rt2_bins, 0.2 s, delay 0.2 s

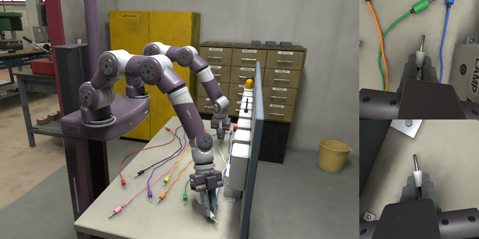R 542 -354 32, 24 -33 -91, -80 -60 1, 13. L 504 244 33, 3 40 -92, 100 -7 1, 13. Base. Camera 615 -1034 591, -24 91 -35, 96 27 2

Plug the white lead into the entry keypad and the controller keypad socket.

0 109 140 144 126 130 147 255 119 117 151 128 129 99 255 128 128 128
